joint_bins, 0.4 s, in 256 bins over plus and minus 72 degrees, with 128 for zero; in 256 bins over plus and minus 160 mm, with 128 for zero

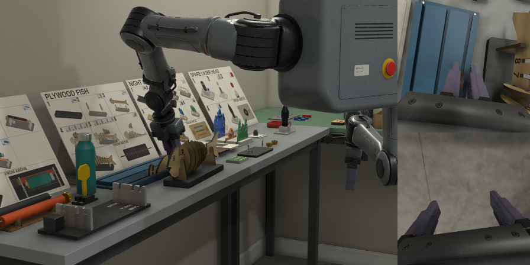R joints -10 -4 29 118 15 -103 99, 324 -431 812, 9 -1 -100, 60 -80 6, 94. L joints 98 18 -127 75 -31 17 -88, 629 60 919, 19 -39 -90, -90 -44 0, 18. Torso joints 516. Base. Camera -1063 1220 1321, 79 -59 -16, -60 -80 -1

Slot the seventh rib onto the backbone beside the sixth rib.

128 128 128 128 128 128 128 255 124 129 132 126 125 126 124 50 129 128 128 128
